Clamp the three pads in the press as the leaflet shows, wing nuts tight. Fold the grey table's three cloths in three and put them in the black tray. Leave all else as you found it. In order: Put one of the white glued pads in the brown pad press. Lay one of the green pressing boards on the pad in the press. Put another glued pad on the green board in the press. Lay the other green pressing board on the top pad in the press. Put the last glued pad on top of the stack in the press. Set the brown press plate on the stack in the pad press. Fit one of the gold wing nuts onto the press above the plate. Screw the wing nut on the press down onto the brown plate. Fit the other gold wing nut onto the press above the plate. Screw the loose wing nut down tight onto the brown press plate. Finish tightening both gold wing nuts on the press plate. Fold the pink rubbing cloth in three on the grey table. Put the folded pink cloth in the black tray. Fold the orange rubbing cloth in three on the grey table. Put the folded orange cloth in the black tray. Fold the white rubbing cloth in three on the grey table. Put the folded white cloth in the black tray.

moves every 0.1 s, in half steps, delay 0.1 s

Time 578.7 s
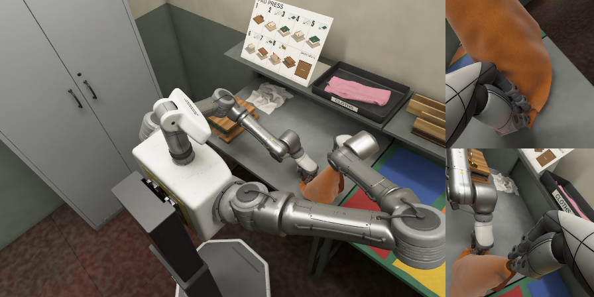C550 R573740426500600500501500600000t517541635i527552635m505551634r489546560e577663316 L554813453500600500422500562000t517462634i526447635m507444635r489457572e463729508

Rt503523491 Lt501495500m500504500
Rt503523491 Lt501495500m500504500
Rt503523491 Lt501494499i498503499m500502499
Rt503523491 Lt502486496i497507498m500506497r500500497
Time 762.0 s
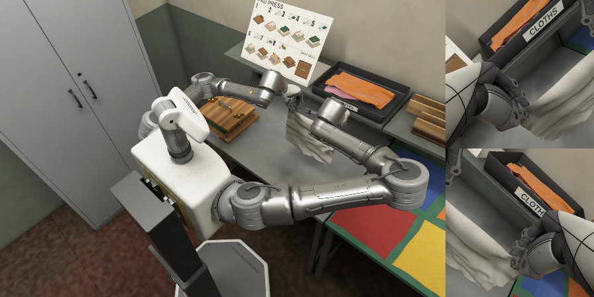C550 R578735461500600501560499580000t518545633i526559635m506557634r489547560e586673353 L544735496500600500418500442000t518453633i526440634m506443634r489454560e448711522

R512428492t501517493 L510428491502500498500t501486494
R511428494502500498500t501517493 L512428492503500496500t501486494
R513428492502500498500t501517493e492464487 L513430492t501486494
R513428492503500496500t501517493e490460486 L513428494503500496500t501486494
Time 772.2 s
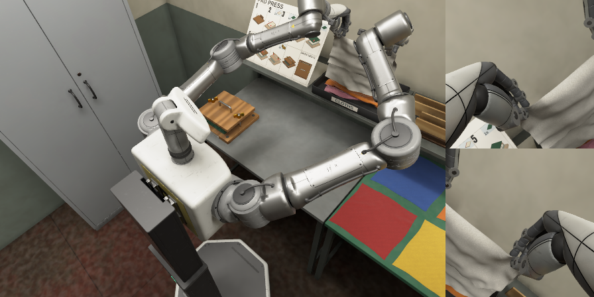C550 R619667481516597520558474577000t518545633i526559635m506557634r489547560e580651366 L585667516521597515421525444000t518453633i526440634m506443634r489454560e476668504

R477498482t501517493 L477498482t501486494
R478498484498500502500t501517493 L478498484t501486494
R484498487t501517493e499494496 L484498487t501486494
Rt501517493 L489498494498500502500t501486494
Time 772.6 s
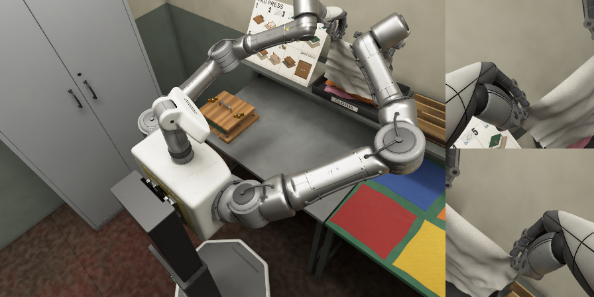C550 R615667477515597519558476578000t518545633i526559635m506557634r489547560e580650363 L581667513521597514421525444000t518453633i526440634m506443634r489454560e475669506

Rt501517493 Lt501486494
Rt501517493 Lt501486494
R496498499t501517493 Lt501486494
Rt501517493 Lt501486494
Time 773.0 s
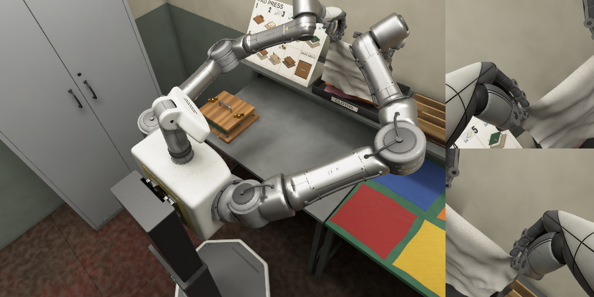C550 R615667477515597519558476578000t518545633i526559635m506557634r489547560e580650362 L581667512520597513421524444000t518453633i526440634m506443634r489454560e475669506

Rt501517493 Lt501486494
R494496499t501517493 Lt501486494
R494496499t501517493 Lt501486494
Rt501517493 Lt501486494
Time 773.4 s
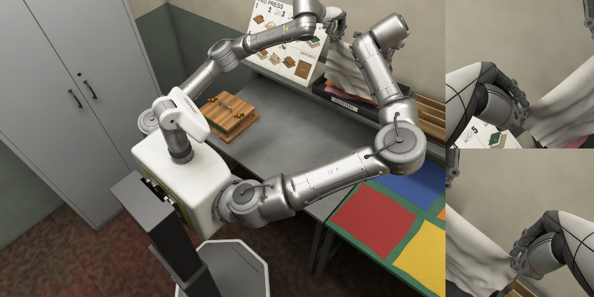C550 R615666477515597519558476578000t518545633i526559635m506557634r489547560e580650362 L581667512520597513421524444000t518453633i526440634m506443634r489454560e475669506

Rt501517493 Lt501486494
Rt501517493 Lt501486494
Rt501517493 Lt501486494
Rt501517493 Lt501486494
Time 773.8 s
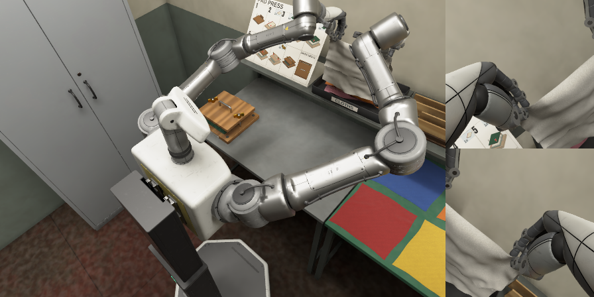C550 R615666477515597519558476578000t518545633i526559635m506557634r489547560e580650362 L581667512520597513421524444000t518453633i526440634m506443634r489454560e475669506

R501504504502500500500t501517493 L499504504t501486494
R506510511502500498500t501517493 L507510509502500498500t501486494
R511516516502500498500t501517493 L513518516t501486494
R515520519502500498500t501517493 L515522519503500496500t501486494
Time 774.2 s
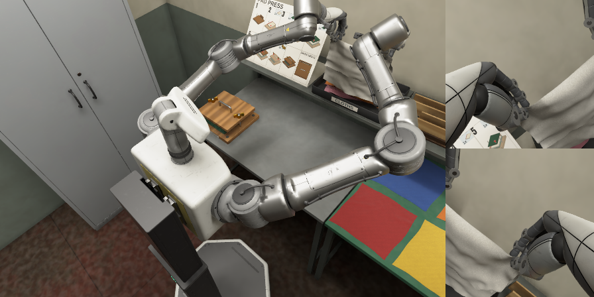C550 R616668478515597520558475578000t518545633i526559635m506557634r489547560e580651363 L583668513520597514421525444000t518453633i526440634m506443634r489454560e475670506

R519526521505500497500t501517493 L517526521t501486494
R521530522t501517493 L518530523503500496500t501486494
R521532522505500497500t501517493 L518532523503500494500t501486494e504518499
R519532521505500497500t501517493 L519534521503500494500t501486494
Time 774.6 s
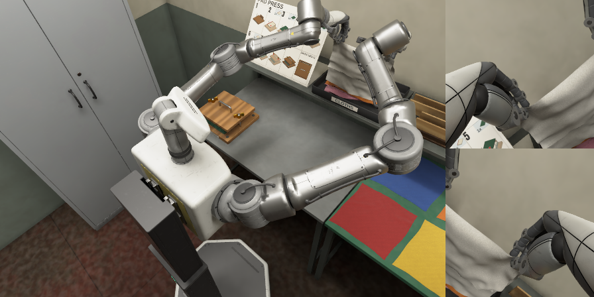C550 R622675483516596522557472577000t518545633i526559635m506557634r489547560e581655367 L588675519523596516422528444000t518453633i526440634m506443634r489454560e476674506

R519534521505500497500t501517493 L518534523503500494500t501486494
R518534523505500497500t501517493 L519536521503500494500t501486494
R519536521505500495500t501517493 L519536521503500494500t501486494
R519536521t501517493 L519536521503500496500t501486494
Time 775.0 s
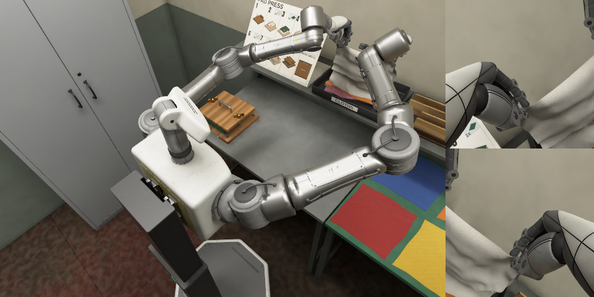C550 R626681488518595525557469576000t518545633i526559635m506557634r489547560e582659370 L592682523525595517422531445000t518453633i526440634m506443634r489454560e477677505

R519534521505500497500t501517493e501524529 L517536521503500496500t501486494
R519534521505500497500t501517493e499522528 L517534521503500494500t501486494
R517532519505500495500t501517493 L517532521503500494500t501486494
R515532519t501517493 L515532521503500494500t501486494
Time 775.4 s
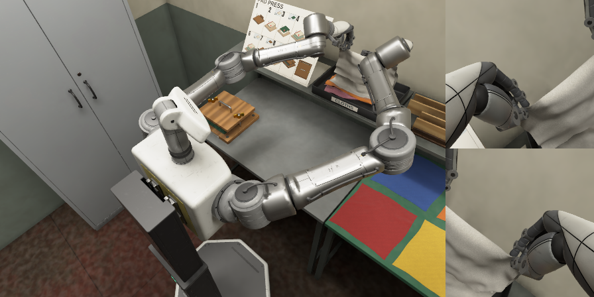C550 R631689492520594527556466576000t518545633i526559635m506557634r489547560e582664373 L597690528528594519423534445000t518453633i526440634m506443634r489454560e479681504

R515528517505500497500t501517493 L513528518t501486494
R513524516505500497500t501517493 L513526516503500496500t501486494
R511522516t501517493 L512520514503500496500t501486494
R508520513503500496500t501517493 L508518512503500494500t501486494
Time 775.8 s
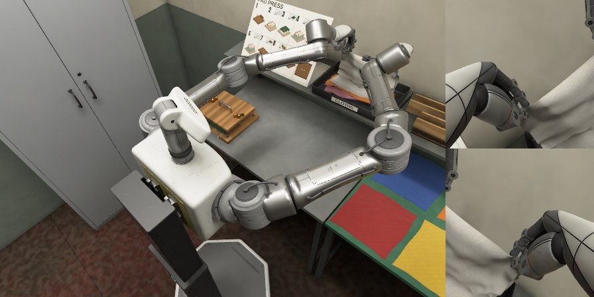C550 R635695496522593530555463575000t518545633i526559635m506557634r489547560e583669377 L601696532530593521424536446000t518453633i526440634m506443634r489454560e481685502

R506514511t501517493 L507516509t501486494
R505512509503502496500t501517493 L505514509503500496500t501486494
R503506505t501517493 L501508506t501486494
R498502500502500500500t501517493 L496502501t501486494
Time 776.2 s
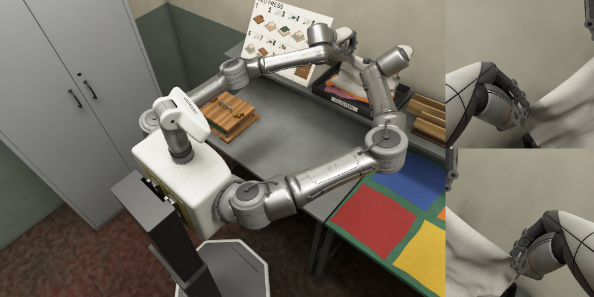C550 R638699499524592531555461574000t518545633i526559635m506557634r489547560e583673380 L604699534532592522425539447000t518453633i526440634m506443634r489454560e482688501

Rt501517493 Lt501486494
Rt501517493 Lt501486494
Rt501517493 Lt501486494
Rt501517493 Lt501486494
Rt501517493 Lt501486494
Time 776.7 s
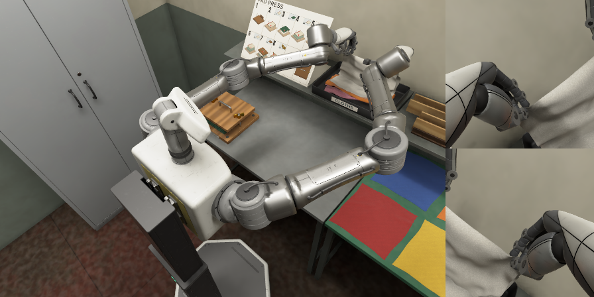C550 R638699499523592531555461574000t518545633i526559635m506557634r489547560e583673379 L604699534532592522425539447000t518453633i526440634m506443634r489454560e482688501

Rt501517493 Lt501486494
Rt501517493 Lt501486494
R499498504500500498500t501517493 L498498502t501486494
R505500509502500498500t501517493 L505502509502500498500t501486494
R510506514503500496500t501517493 L510506514503500496500t501486494
R513508516505500497500t501517493 L513510516503500496500t501486494
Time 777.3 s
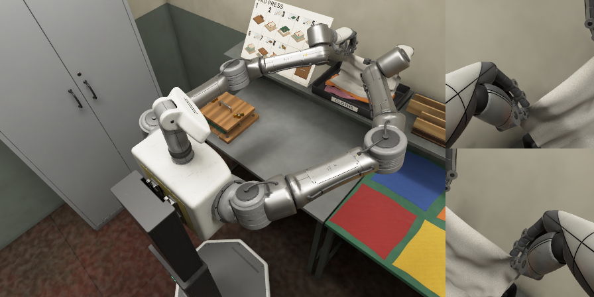C550 R639699500524592532555460573000t518545633i526559635m506557634r489547560e582674382 L605700535533592523425540447000t518453633i526440634m506443634r489454560e484688499

R517512519505500497500t501517493 L515512519503500494500t501486494
R517514519505500497500t501517493 L515514521503500494500t501486494
R508518513t501517493 L506518511t501486494
R496520501t501517493 L494520499t501486494
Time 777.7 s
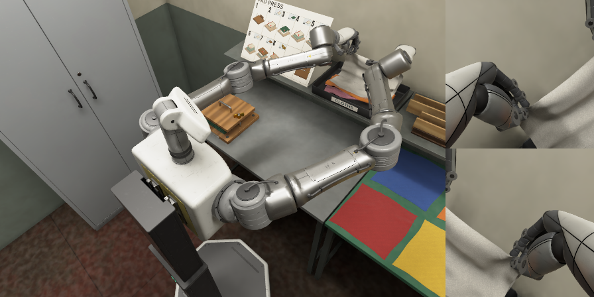C550 R643702504525590535554457572000t518545633i526559635m506557634r489547560e581677386 L609703540535590524426543448000t518453633i526440634m506443634r489454560e487688495

R484520489498500500500t501517493 L484520487500500502500t501486494
R477516482498500502500t501517493 L477516482497500504500t501486494
R473512477495500503500t501517493e505498485 L473512477497500504500t501486494
R474512475495500503500t501517493 L471512477497500504500t501486494e481510519
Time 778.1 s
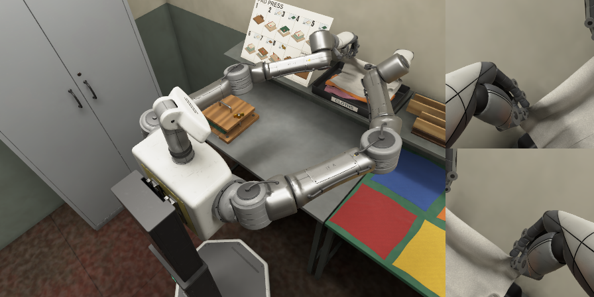C550 R641706503525591534554458573000t518545633i526559635m506557634r489547560e582679383 L608707538534591524426542448000t518453633i526440634m506443634r489454560e485691498

R473510479495500503500t501517493 L471512477497500504500t501486494
R475516480495500503500t501517493 L473514479495500505500t501486494
R475516482495500505500t501517493 L475518480495500507500t501486494
R475516480493500505500t501517493 L477516480495500507500t501486494
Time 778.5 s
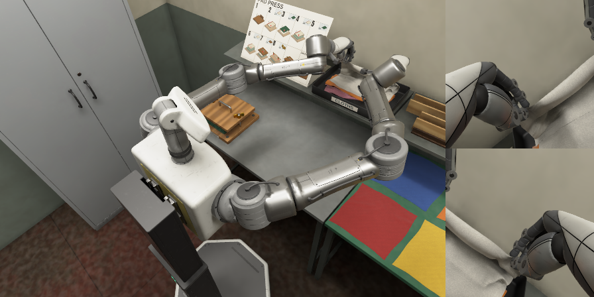C550 R636710497523592531555462574000t518545633i526559635m506557634r489547560e584678377 L602710533531592522425538446000t518453633i526440634m506443634r489454560e479695503

R475516480493500505500t501517493 L475516480495500505500t501486494
R475518480493500505500t501517493 L475516482495500505500t501486494
R477518480495500505500t501517493 L477518482495500505500t501486494
R477518482495500505500t501517493 L477518482495500507500t501486494
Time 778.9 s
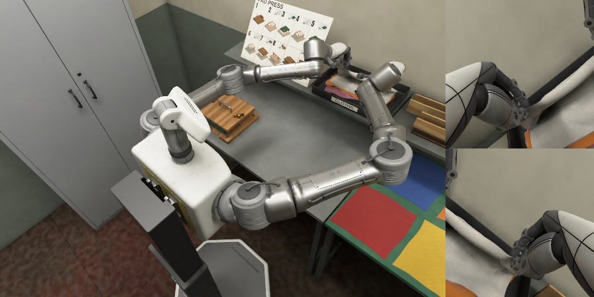C550 R632714493520594527557467575000t518545633i526559635m506557634r489547560e585679373 L598714529528594519423533445000t518453633i526440634m506443634r489454560e477698506

R479520482493500503500t501517493 L479520482t501486494
R480518485493500503500t501517493 L481520483497500506500t501486494
R480518486495498503500t501517493 L482520485497500506500t501486494
R482518487495498503500t501517493 L484518487497500506500t501486494
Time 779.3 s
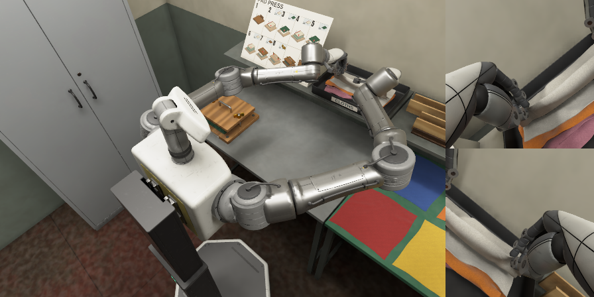C550 R629718490518596523558470576000t518545633i526559635m506557634r489547560e586679371 L595718525524595517422530445000t518453633i526440634m506443634r489454560e475700507

R486518489495500503500t501517493 L486516489497500504500t501486494
R489516492495500503500t501517493 L487514492497500504500t501486494
R489514494t501517493 L489514494497500504500t501486494
R491510494498500502500t501517493 L491512494497502504500t501486494
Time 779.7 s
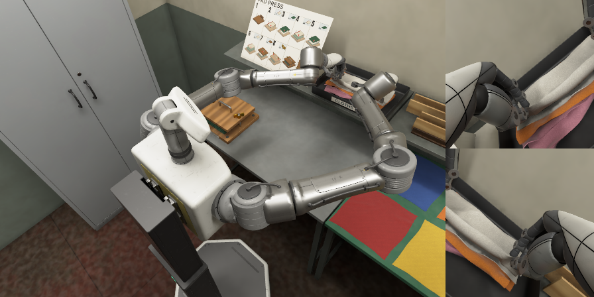C550 R626722487515597520558474578000t518545633i526559635m506557634r489547560e586680369 L592723523521597515421526444000t518453633i526440634m506443634r489454560e474702508

R493506495498500502500t501517493 L493508495t501486494
Rt501517493 Lt501486494
Rt501517493 Lt501486494
Rt501517493 Lt501486494
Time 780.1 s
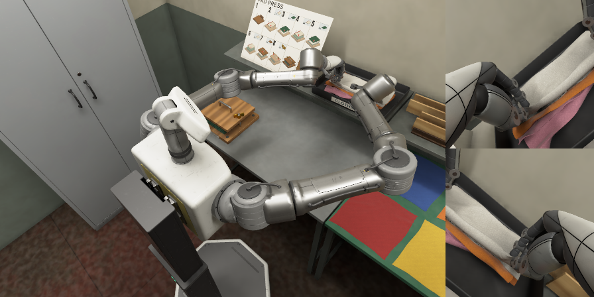C550 R625724487515597519558476578000t518545633i526559635m506557634r489547560e586681368 L591724522520597514421524444000t518453633i526440634m506443634r489454560e474703508

Rt501517493 Lt501486494
Rt501517493 Lt501486494
R496498501t501517493 Lt501486494
Rt501517493 Lt501486494
R498498502t501517493 Lt501486494
Rt501517493 Lt501486494
R496498499t501517493 L498498500t501486494
Rt501517493 Lt501486494
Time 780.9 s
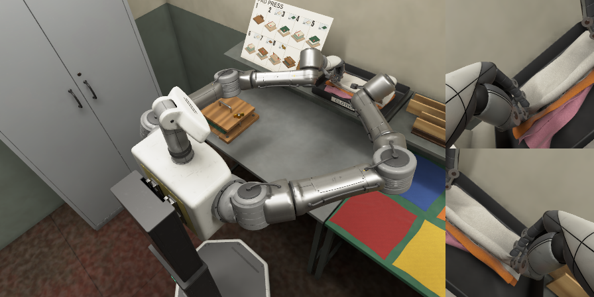C550 R626724487515597519558476578000t518545633i526559635m506557634r489547560e586681369 L591724522520597514421524444000t518453633i526440634m506443634r489454560e474703508

Rt501517493 Lt501486494
Rt501517493 Lt501486494
Rt501517494 Lt501486494
Rt501517494 Lt501486494
Rt501517493 Lt501486494
Rt501517493m500491496 Lt501486494
Rt501517493 Lt501486494
Rt501517493 Lt501486494
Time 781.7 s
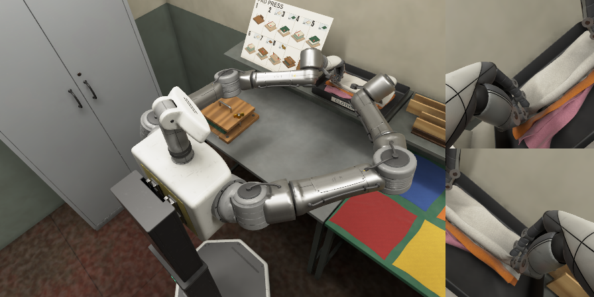C550 R625724487515597519558476578000t518546633i526559635m507557635r489547560e586681369 L592724522520597514421524444000t518453633i526440634m506443634r489454560e474703507

Rt501517493i498491496 Lt501486494
Rt502517493 Lt501486494
R494498499t501517493 L494496499498500502500t501486494
R490496496495500503500t501517493e496486510 L491494494495500503500t501486494
R489494492493500505500t501517493 L489494492495500505500t501486494
R488492490493500505500t501517493 L487494492497500508500t501486494
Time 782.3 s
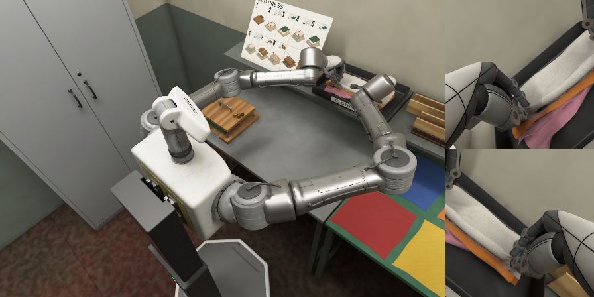C550 R625724487514597518558477578000t518546633i526559635m508557635r489547560e586680369 L591724522519597512420522444000t518453633i526440634m506443634r489454560e474702508

R488496490493500505500t501517493 L487496492497500508500t501486494
R489500492t501517493 L488500490497500506500t501486494
R489502492496500501500t501517493 L489502492497500504500t501486494
R489504494496500501500t501517493 L491504494498500502500t501486494
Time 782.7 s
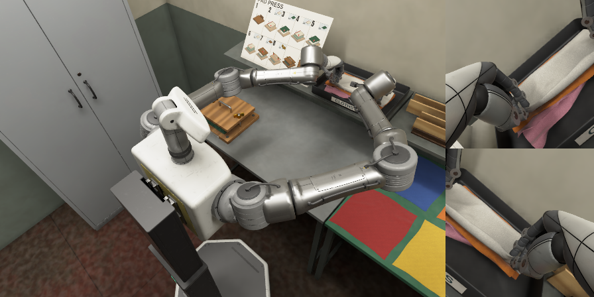C550 R623724484511598514559482579000t518546633i526559635m508557635r489547560e586677368 L589724519514599510419517443000t518453633i526440634m506443634r489454560e474701507

R490502496498500502500t501517493 L490502496498500502500t501486494
Rt501517493 Lt501486494
Rt501517493 Lt501486494
Rt501517493 Lt501486494
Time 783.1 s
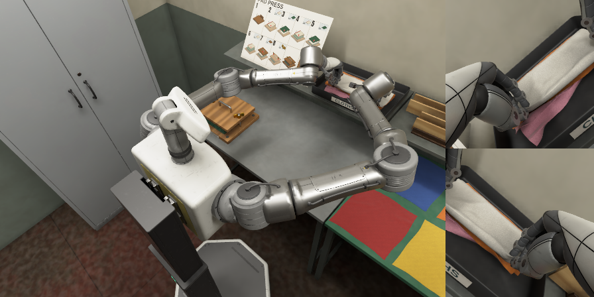C550 R622725484510599513559484579000t518546633i526559635m508557635r489547560e586677368 L588725519513599509419515443000t518453633i526440634m506443634r489454560e474702508

Rt501517493 Lt501486494
R496498499t501517493 Lt501486494
Rt501517493 L496498499t501486494
Rt501517493 Lt501486494
R498496500t501517493 L498496500t501486494
R500490502502500498500t501517493 L500490502502500498500t501486494
R501484504505500497500t501517493 L501484504503500496500t501486494e504486499
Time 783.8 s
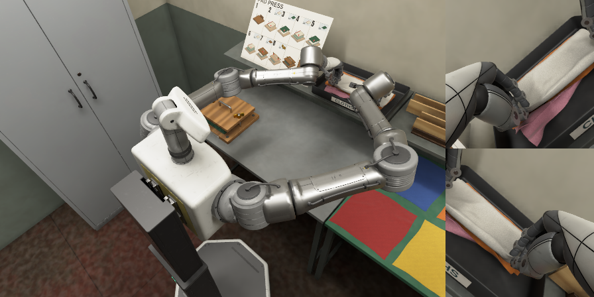C550 R622724484510599513559484579000t518546633i526559635m508557635r489547560e586677368 L589724519513599509419516443000t518453633i526440634m506443634r489454560e474701507

R503478507505500497500t501517493 L503478509503500494500t501486494e504486499
R507474509507500495500t501517493 L504474511505500493500t501486494
R508470513507500493500t501517493 L508472513506500491500t501486494
R512470514507500493500t501517493 L512470514506500491500t501486494
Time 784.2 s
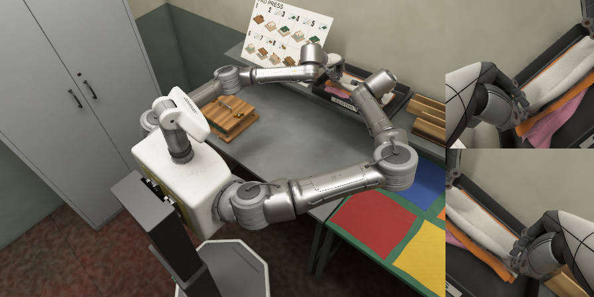C550 R624720486512598517558479578000t518546633i526559635m508557635r489547560e586676368 L590720521517598512420520444000t518453633i526440634m506443634r489454560e474699508

R513468516509500493500t501517493 L513470516506500491500t501486494
R515468517509500493500t501517493 L513470516506500491500t501486494
R515470517509500493500t501517493 L513470518506500491500t501486494
R515470519509500493500t501517493 L515470519506500491500t501486494
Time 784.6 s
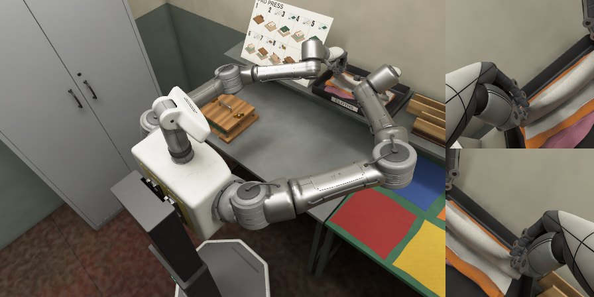C550 R629713490517596523557471577000t518546633i526559635m508557635r489547560e585676371 L595714525523596516421528445000t518453633i526440634m506443634r489454560e476696507

R515474521507500493500t501517493 L517474519506498491500t501486494
R517474521507500493500t501517493 L517474519506498491500t501486494
R519474521507502495500t501517493 L519476521505500493500t501486494
R519474521507500495500t501517493 L518476523505500495500t501486494
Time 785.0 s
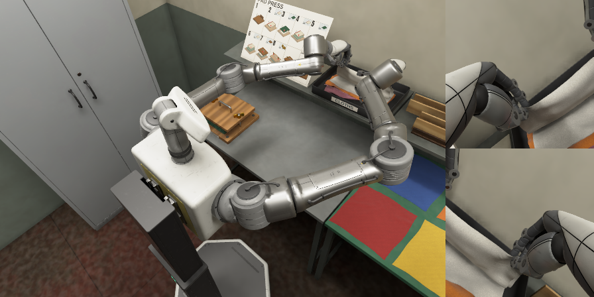C550 R633708494521594528556465575000t518546633i526559635m508557635r489547560e584676375 L599709530528594519423534446000t518453633i526440634m506443634r489454560e479694504

R521478522505500495500t501517493 L518478523505500495500t501486494
R521482522505500495500t501517493 L519480521505500493500t501486494
R517486521505500495500t501517493 L517486521505500493500t501486494
R517488519505500495500t501517493 L515490521503500492500t501486494
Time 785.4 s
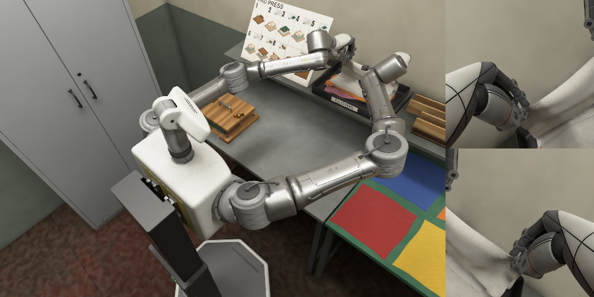C550 R638705499523592531555462574000t518546633i526559635m508557635r489547560e583676379 L604705534531593522424538447000t518453633i526440634m506443634r489454560e482691501

R515492519505500497500t501517493e488502535 L515492517503500494500t501486494
R513492516505502497500t501517493 L513494516503500496500t501486494
R511492516505500497500t501517493 L512494514503500496500t501486494
R510496514505500497500t501517493 L508494512503500494500t501486494
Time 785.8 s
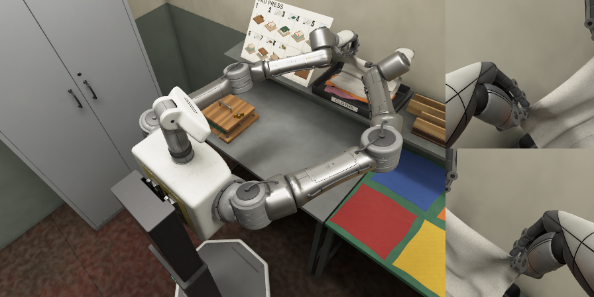C550 R642704503525591534554458573000t518546633i526559635m508557635r489547560e581677385 L609704538534591523426541448000t518453633i526440634m506443634r489454560e487689496

R508496512t501517493 L504496511t501486494
R503500507t501517493 L501500508t501486494
R496502499t502517493 L494504501t501486494
R489508492t501517493 L487508492t501486494
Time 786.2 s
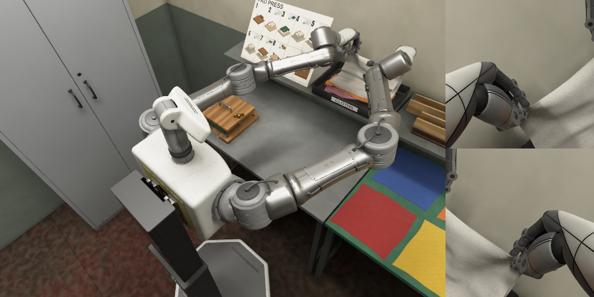C550 R644704505526590535554457572000t518546633i526559635m508557635r489547560e581677387 L610704540535590524426543448000t518453633i526440634m506443634r489454560e488688493

R484512489498500500500t501517493 L482512487500500502500t501486494
R480512486498500502500t501517493 L478514484t501486494
R479514482495500503500t501517493 L477514482497500504500t501486494
R475514480t501517493 L473514479t501486494e485512518
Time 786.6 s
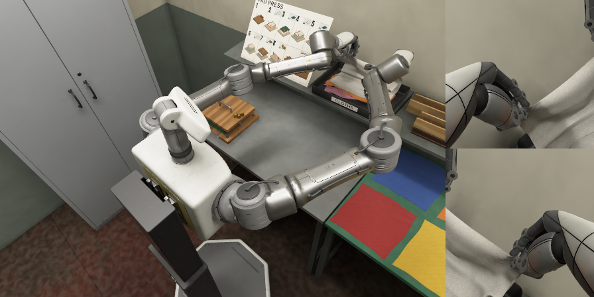C550 R641707502525591533555459573000t518546633i526559635m508557635r489547560e582679383 L607707537534591524426542447000t518453633i526440634m506443634r489454560e485692498

R473514477495500503500t501517493 L473512477497500506500t501486494e486508514
R473514479495500503500t501517493 L473514477495500505500t501486494e490508512
R475516480495500505500t501517493 L475518480495500505500t501486494
R477514482493500505500t501517493 L477516480495500505500t501486494
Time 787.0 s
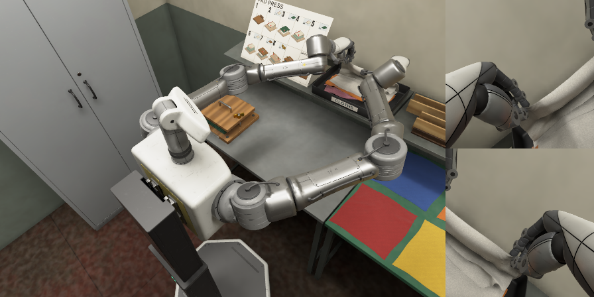C550 R637710498523592531556462574000t518546633i526559635m508557635r489547560e584679378 L603711533531592522425538446000t518453633i526440634m506443634r489454560e480695503

R475518482493500505500t501517493 L477518482495500507500t501486494
R477518480493500505500t501517493 L477518482494500509500t501486494
R477520480493500505500t501517493 L477518480495500507500t501486494
R479520482493500507500t501517493 L479520480495500507500t501486494
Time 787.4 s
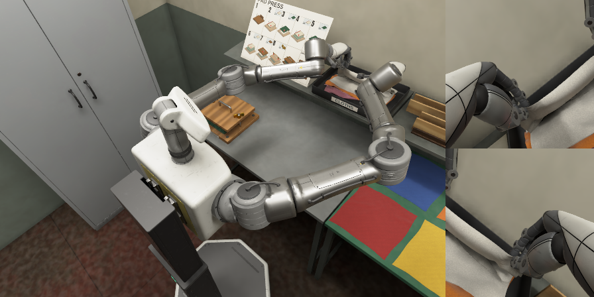C550 R633715494520594526557467575000t518546633i526559635m508557635r489547560e585679374 L599715529526595519423532445000t518453633i526440634m506443634r489454560e478697505

R480520485493500507500t501517493 L478520484495500507500t501486494
R482518487493498505500t501517493 L480520486495502507500t501486494
R482520489491498505500t501517493e497496504 L484520487495500507500t501486494
R484518489493500505500t501517493 L486518489495500507500t501486494
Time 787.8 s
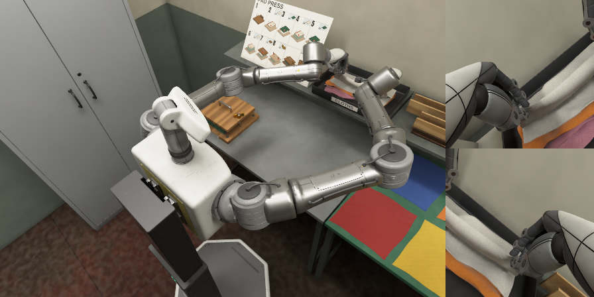C550 R629720491516596521557473577000t518546633i526559635m508557635r489547560e585679372 L595720526522596515421527444000t518453633i526440634m506443634r489454560e477700506

R487514492493500505500t501517493 L488516490495500507500t501486494
R489514492t501517493 L489514494495500505500t501486494
R491512494495500503500t501517493 L491512494497500504500t501486494
R493510495t501517493 L492510497497500504500t501486494
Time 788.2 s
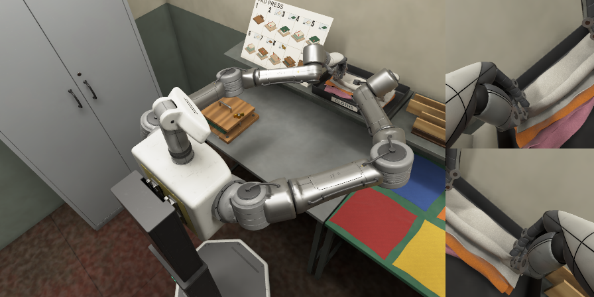C550 R628723489513598518558478578000t518546633i526559635m508557635r489547560e585679372 L594723524518598512420522443000t518453633i526440634m506443634r489454560e477701506

R494504499498500502500t501517493 L494504497t501486494
Rt501517493 Lt501486494
Rt501517493 Lt501486494
Rt501517493 Lt501486494
Rt501516493 Lt501486495
Rt500509496i498496498m499497498r500499502 Lt500493497i498503499m500502498r500501502
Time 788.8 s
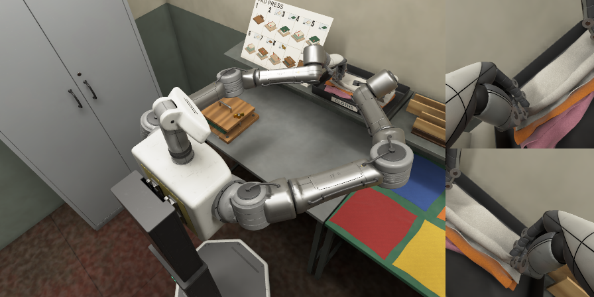C550 R627724489512598517558479578000t518546633i526559635m508557635r489547560e585679372 L594724524517598512420521443000t518453633i526440634m506443634r489454560e477701505

Rt499496500i499505500m499506500r500497507 Lt498506500i499496500m500493500r500501506
Rt498486501i500511501m499513501r500498507 Lt497515501i500491501m500487501r500503510
Rt497484501i500511501m500514501r500499506 Lt497517502i501490501m500487502
Rt498488501m500509501r500499505 Lt498512502r500501505
Rt499496500m500503500 Lt499504500i500498500m500498500
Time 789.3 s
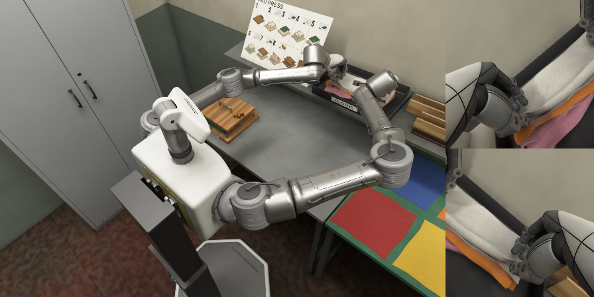C550 R627724489512598517558479578017t516535634i525568636m507568635r489544567e585679372 L594724524517598512420521443018t516465634i526432635m506431635r489457570e477701505

Lt500501500
L494498499
hold
R494496497 L494498499
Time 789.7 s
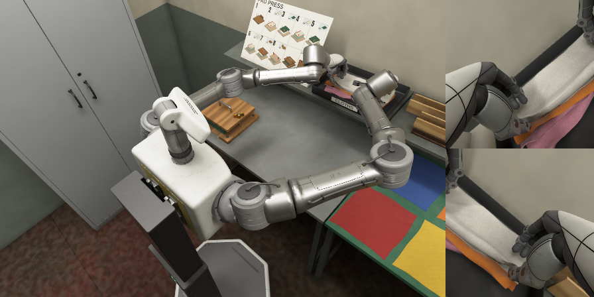C550 R627724489512598517558479578024t515531634i525571636m507571635r489543571e585679372 L593724524517598512420521443024t515470634i526429635m506429635r489456571e477701505

R492496497 L494498497
R492498497 L492498497
R493498495 L490498496
R493498495 L490498496
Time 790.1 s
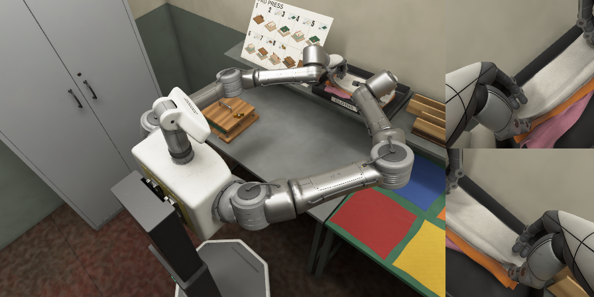C550 R627724488512598517558479578024t515531634i525571636m507571635r489543571e585679372 L593724523517598512420521443024t515470634i526429635m506429635r489456571e476701506

R491496494 L491498494
R491496494 L491498492
R489494492498500500500 L489494492500500502500
R487490492498500502500 L487490492e504488501
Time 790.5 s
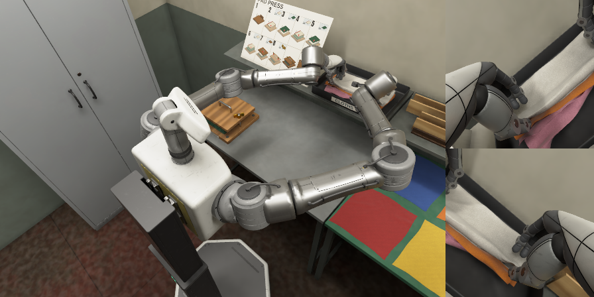C550 R626724487512598516559479578024t515531634i525571636m507571635r489543571e586679370 L591724522516598512420520443024t515470634i526429635m506429635r489456571e475702507

R483484491497500504500 L486482489497500504500
R484476489495500503500 L484476487
R484468487 L484468487497500504500
R484460487496500501500 L484462487497500504500
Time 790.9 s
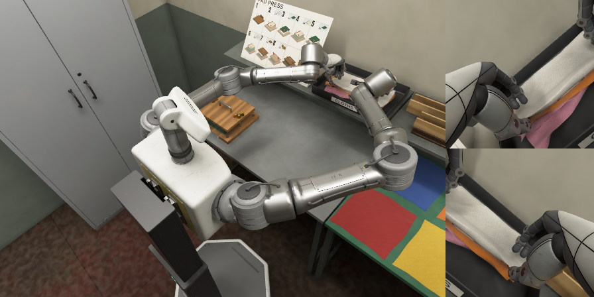C550 R623720485511598514559482579024t515531634i525571636m507571635r489543571e586675368 L589720520515598510420518443024t515470634i526429635m506429635r489456571e475699508

R482454485 L482456487497500504500
R478452484497500504500 L478452484497500504500
R475454480 L475452480
R471456477498500502500e496470487 L472456475
